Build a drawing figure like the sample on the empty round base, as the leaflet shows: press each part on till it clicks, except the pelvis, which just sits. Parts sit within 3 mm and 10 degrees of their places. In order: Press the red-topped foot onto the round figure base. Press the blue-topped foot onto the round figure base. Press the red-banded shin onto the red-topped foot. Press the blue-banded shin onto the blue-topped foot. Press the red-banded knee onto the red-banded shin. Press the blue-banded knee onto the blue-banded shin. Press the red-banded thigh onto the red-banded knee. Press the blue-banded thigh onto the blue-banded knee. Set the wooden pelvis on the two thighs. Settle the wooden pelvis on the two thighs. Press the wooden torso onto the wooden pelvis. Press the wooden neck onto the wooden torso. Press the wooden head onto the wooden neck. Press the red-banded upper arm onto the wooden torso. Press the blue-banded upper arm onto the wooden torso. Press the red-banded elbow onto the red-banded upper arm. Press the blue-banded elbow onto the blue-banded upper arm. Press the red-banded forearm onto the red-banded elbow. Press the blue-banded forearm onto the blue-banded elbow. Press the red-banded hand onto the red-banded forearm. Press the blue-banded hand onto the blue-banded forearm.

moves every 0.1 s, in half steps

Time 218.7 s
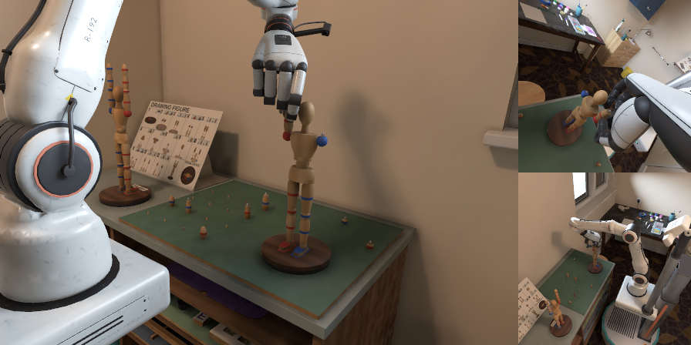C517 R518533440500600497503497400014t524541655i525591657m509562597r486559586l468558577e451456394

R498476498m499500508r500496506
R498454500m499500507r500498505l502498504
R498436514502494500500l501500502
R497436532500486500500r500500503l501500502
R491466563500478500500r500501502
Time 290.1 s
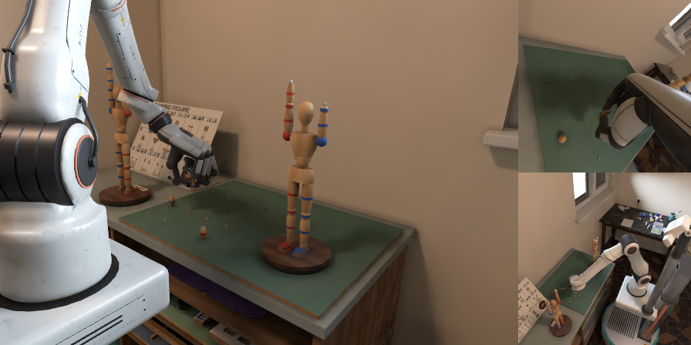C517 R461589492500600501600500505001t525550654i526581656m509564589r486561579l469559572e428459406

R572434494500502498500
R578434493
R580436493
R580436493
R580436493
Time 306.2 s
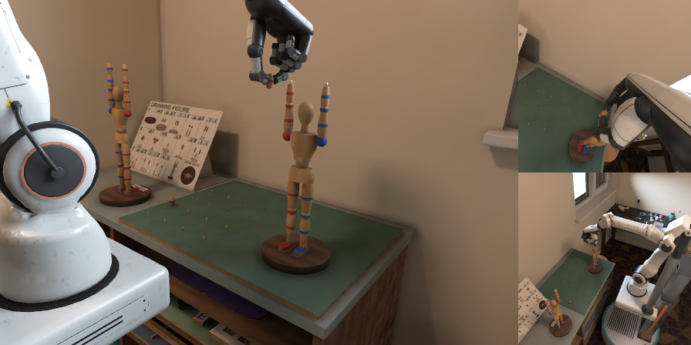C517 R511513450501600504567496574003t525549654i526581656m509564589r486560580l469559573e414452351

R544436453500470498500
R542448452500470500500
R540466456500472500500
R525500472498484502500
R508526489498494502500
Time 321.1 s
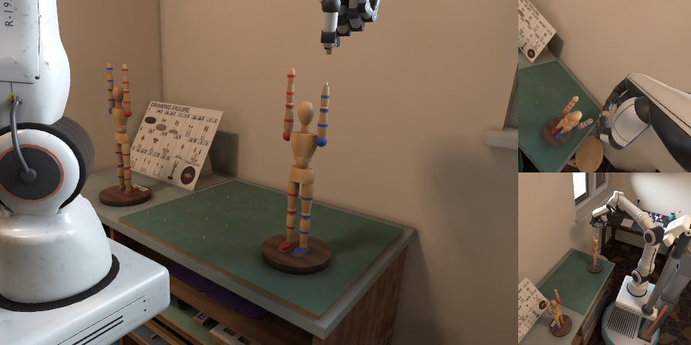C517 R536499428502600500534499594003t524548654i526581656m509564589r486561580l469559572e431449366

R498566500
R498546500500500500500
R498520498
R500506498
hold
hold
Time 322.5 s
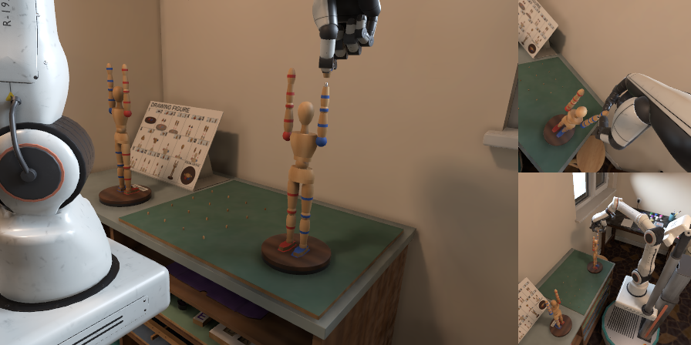C517 R536508428502600500534500594003t524549654i526581657m509564589r486561580l469559572e430449366

R500508502
R500506500
R500506498
R498506498
R498506500
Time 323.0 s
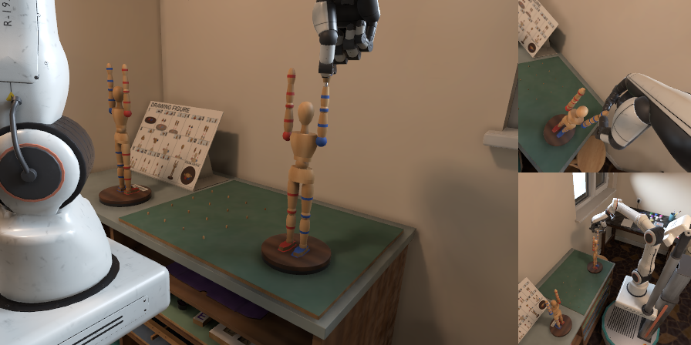C517 R536510429502600500534500594003t524549654i526581657m509564589r486561580l469559572e430449366

R498506500
hold
hold
hold
R500500498502500502500t501508497i501493497m500500501l500500501
R500502498503500505500t502515492i502486492m500499503r500499502l501499502
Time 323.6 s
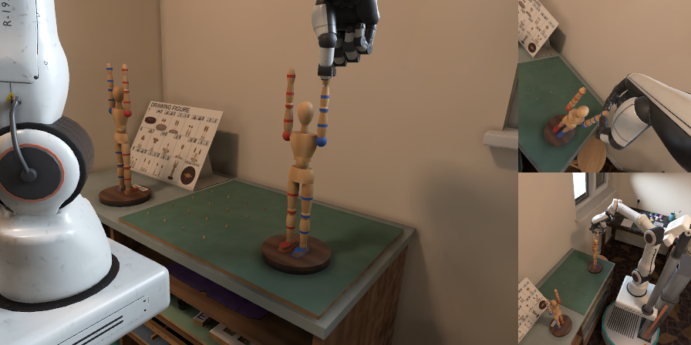C517 R536511429501600500534499594003t524549654i526581657m509564589r486561580l469559572e430449366

R500506500t503524488i504478487
R500508500t504525487i505477486m500500501r499500500l501500500
R498508500t504525487m500501498
R498514500i505476486r500501498l500501499
R498518500
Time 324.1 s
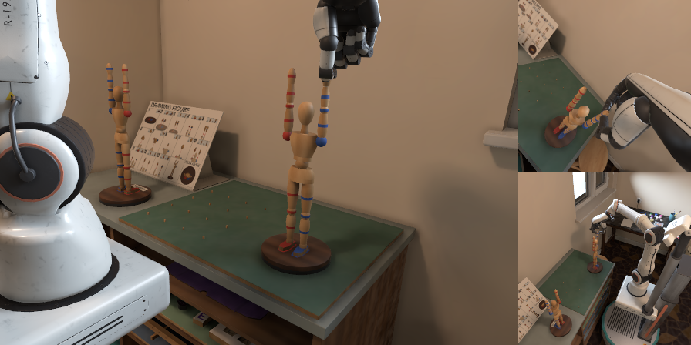C517 R536512429500600502534499594001t524550653i526581656m509564590r485561580l469559573e431449366

R498520500500500502500l500500499
R500520500
hold
hold
hold
R498522500
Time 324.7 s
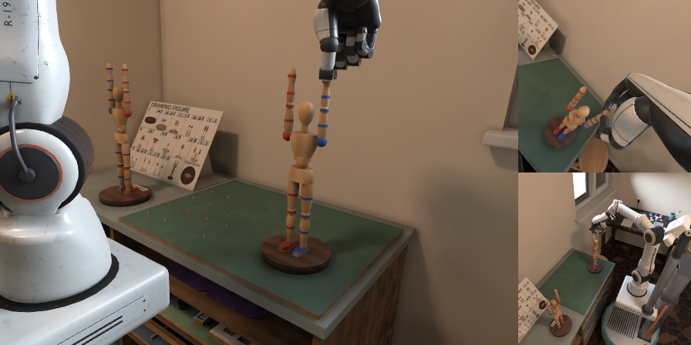C517 R536512429500600502534498594001t524550653i526581656m509564589r486561580l469559572e431449367

R498524500
hold
Rt504523490i505476486
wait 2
R498516500498500500500t502512496i503487494
R496510499496500499500t500501500i500499500
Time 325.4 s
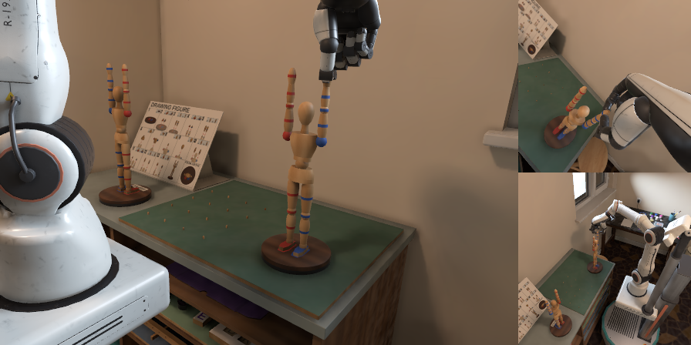C517 R536513429500600502534498594001t524551652i527581656m509564589r486561580l469559572e431449366

R496506499496500499500t500499500i500501500
R498502500496500497500t500498500i499501500
Rt500498500i499501500
R498496500t500498500i499502500
Rt500492503i499510500m500499506r500499502l501498504
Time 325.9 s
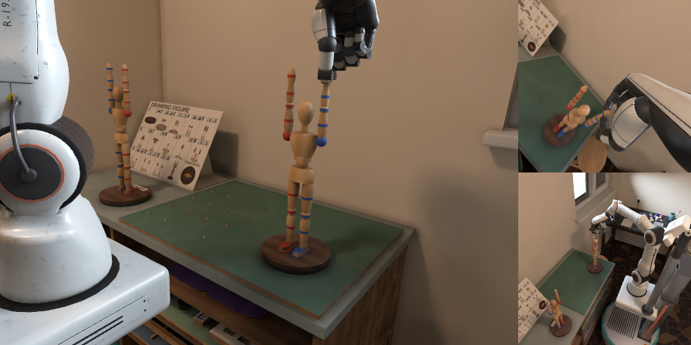C517 R536513429502600500534500594006t523547652i525584657m509564590r486561580l469559572e430450366

Rt501491502m500499508r500497509
Rt500495501i499506500m500500508r500499507l501498508
R500496498t501500500i500501500m499500508r500499504l501499506
R500480498m499499507r500500503
R498460498t500499501i500501500m500500503l500500502
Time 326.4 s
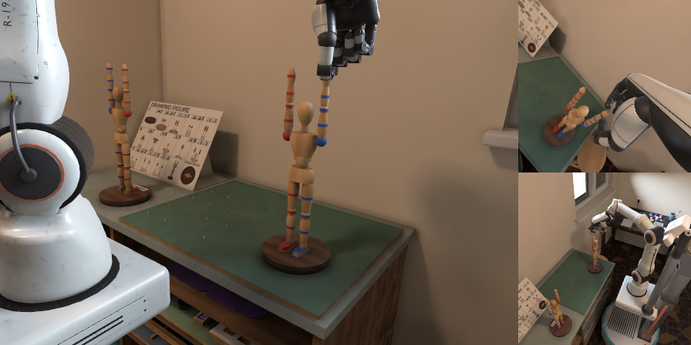C517 R536510429502600500534500594015t524541654i525592657m509562603r486558589l470556581e430449366

R493440495t499495500i499505500m500500503r500500503l500500503
R484428489m500500502r500500503
R464438476
R447456465r500499502l501499501
R449474465
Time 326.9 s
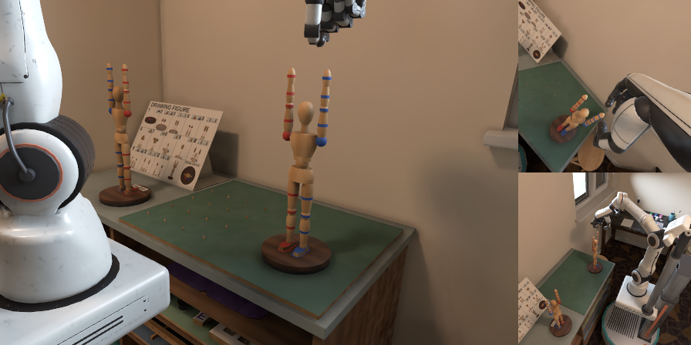C517 R527494423502600500534499594023t523535654i524597657m509562605r486558593l470556584e423450364

R462488473r500499502
R480498486
hold
hold
hold
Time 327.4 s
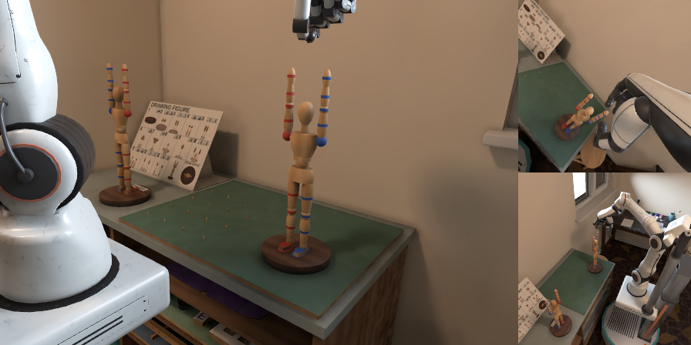C517 R524494421502600500534499594023t523535654i524597657m509562605r486557594l470555584e418450363

hold
hold
hold
hold
hold
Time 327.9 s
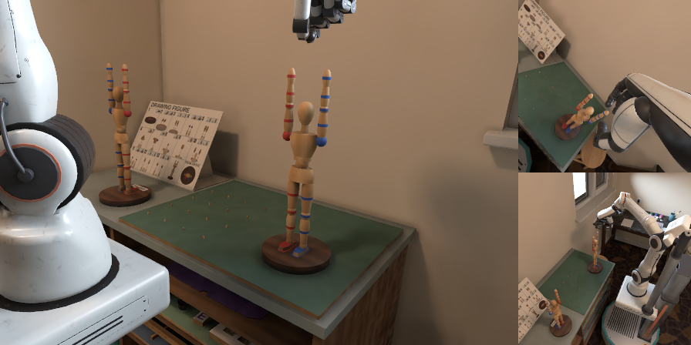C517 R524494421502600500534500594023t523535654i524597657m509562605r486557594l470555584e418450363

hold
hold
hold
hold
hold
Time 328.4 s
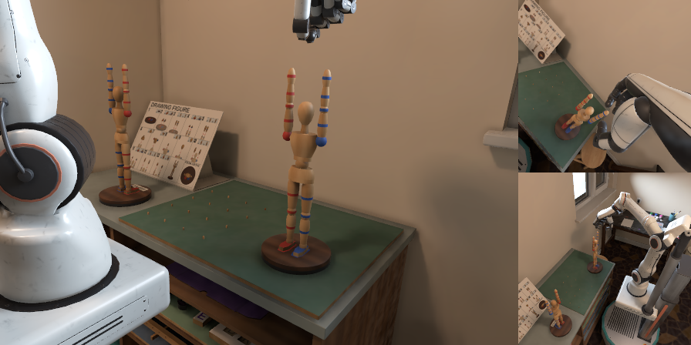C517 R524494421502600500534500594023t523535654i524597657m509562605r486557594l470555584e418450363

done
